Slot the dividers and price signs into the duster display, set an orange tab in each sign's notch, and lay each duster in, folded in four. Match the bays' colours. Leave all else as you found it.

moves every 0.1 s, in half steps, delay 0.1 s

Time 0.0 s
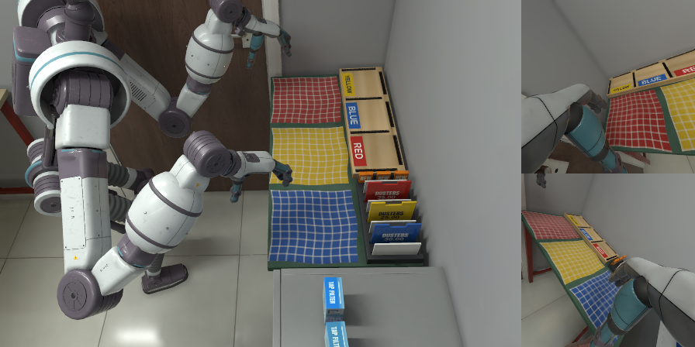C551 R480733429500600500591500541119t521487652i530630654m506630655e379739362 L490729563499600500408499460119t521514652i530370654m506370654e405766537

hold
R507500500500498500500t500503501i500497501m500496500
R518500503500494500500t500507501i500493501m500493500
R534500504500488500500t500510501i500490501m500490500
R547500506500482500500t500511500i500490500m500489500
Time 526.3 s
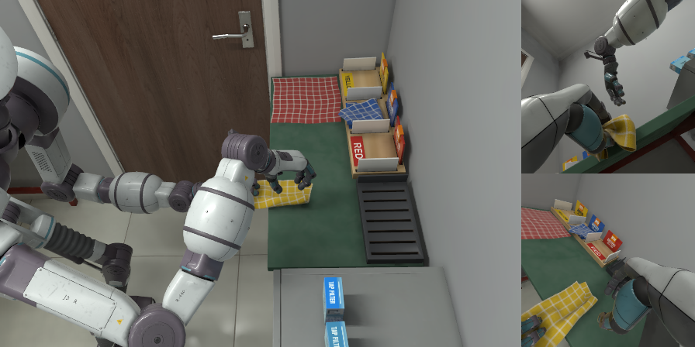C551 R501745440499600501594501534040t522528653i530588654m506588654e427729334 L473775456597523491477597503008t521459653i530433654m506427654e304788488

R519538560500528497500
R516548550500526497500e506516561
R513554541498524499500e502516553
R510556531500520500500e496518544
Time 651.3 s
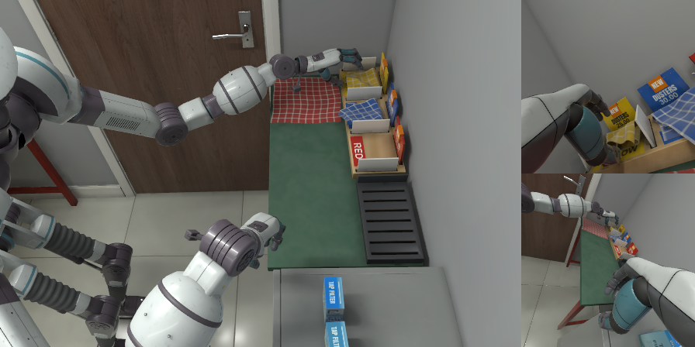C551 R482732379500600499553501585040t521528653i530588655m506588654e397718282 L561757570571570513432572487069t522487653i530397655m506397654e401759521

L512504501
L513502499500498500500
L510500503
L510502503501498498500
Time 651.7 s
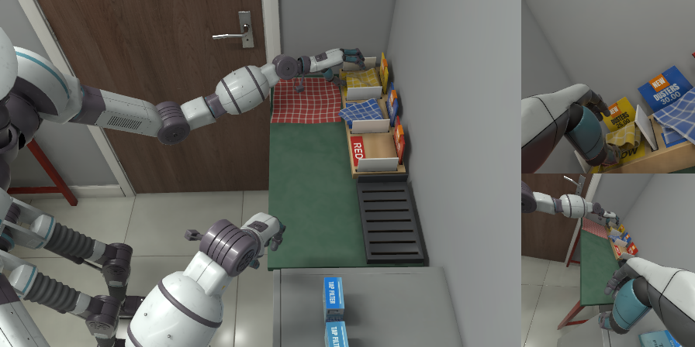C551 R482732379500600499553501585040t521528653i530588655m506588654e397718282 L563757571570570514432572486069t522487653i530397655m506397654e403757521

L510502503
L510502500500498500500
L509500501
L507500500
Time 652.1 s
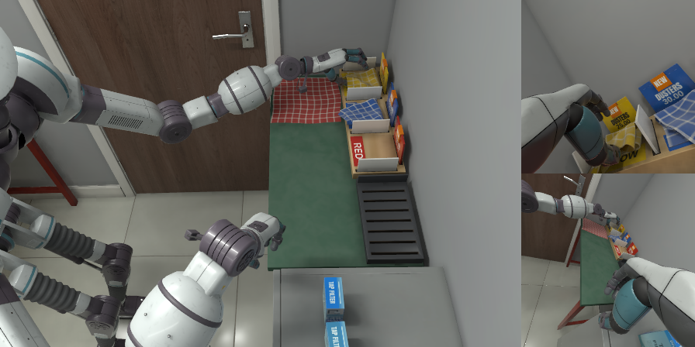C551 R482731379500600499553501585040t521528653i530588655m506588654e397718282 L566758571571569515432572485069t522487653i530397655m506397654e405756520

hold
hold
L500500500
L502500501
L500500503500498500500
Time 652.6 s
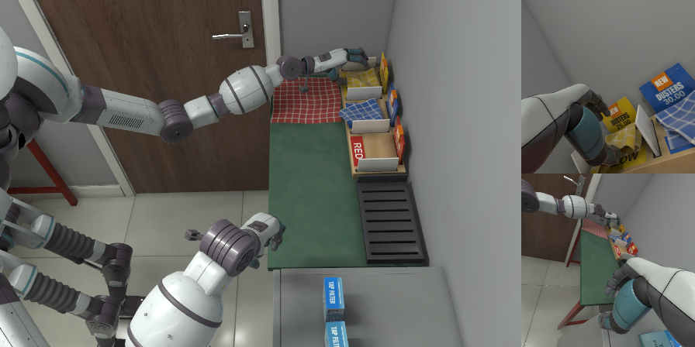C551 R482731379500600499553501585040t521528653i530588655m506588654e397718282 L566758571571569515432572485069t522487653i530397655m506397654e406755520

L501500506
L501502506
L500500510500498500500
L499500512
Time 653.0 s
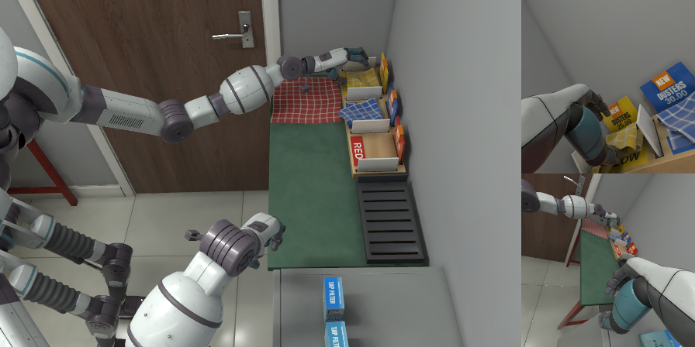C551 R482732379500600499553501585040t521528653i530588655m506588654e397718282 L567758572570569516433572485069t522487653i530397655m506397654e406755520

L502500511500498500500
L502500511502496501500
L500500510
L499500512500498500500
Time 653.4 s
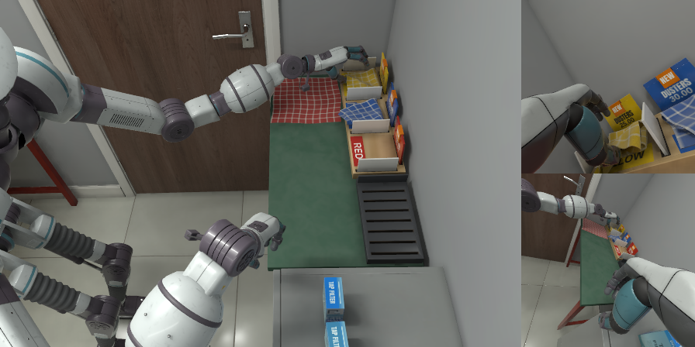C551 R482731379500600499553501585040t521528653i530588655m506588654e397718282 L567758575570569518433572484069t522487653i530397655m506397654e407754520

L501500513500498500500
L501500513500496500500
L502500511
L502500511500498500500
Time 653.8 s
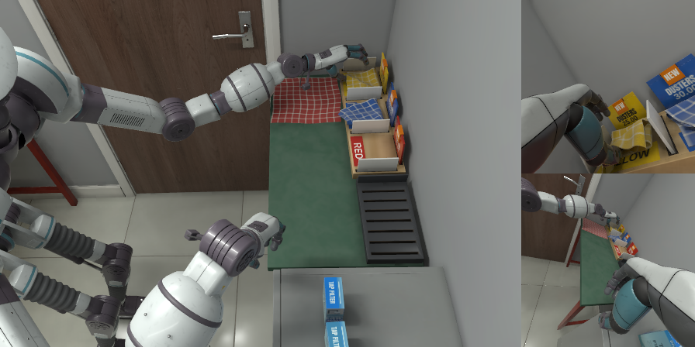C551 R482731379500600499553501585040t521528653i530588655m506588654e397718282 L567758577570569519433572482069t522487653i530397655m506397654e408753520

L502500511500498500500
L499500512500498500500
L500500510500496500500
L500500510
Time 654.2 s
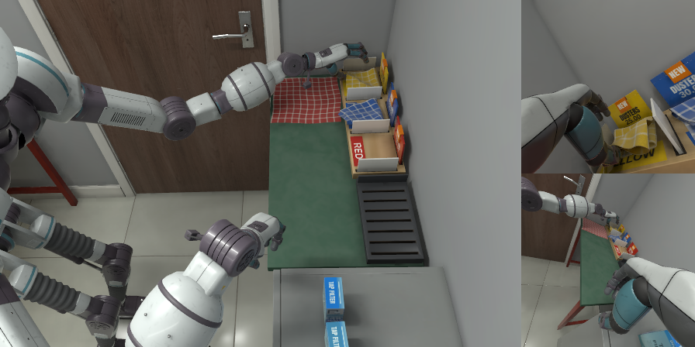C551 R482732379500600499553501585040t521528653i530588655m506588654e397718282 L567758580569569520433572481069t522487653i530397655m506397654e408752521

L501502508
L501500508
L501500506500498500500
hold
